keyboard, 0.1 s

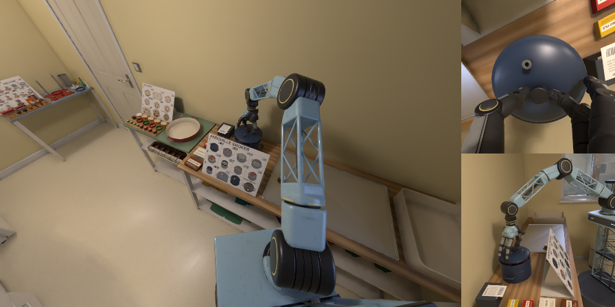R 139 736 903, 1 100 1, -60 -1 80, 27, tips 0 -26 175, 30 95 177, 0 25 178, -30 99 175. Base. Camera 933, 0 74 67, 100 0 0

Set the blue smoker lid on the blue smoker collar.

> a1 f3 x15
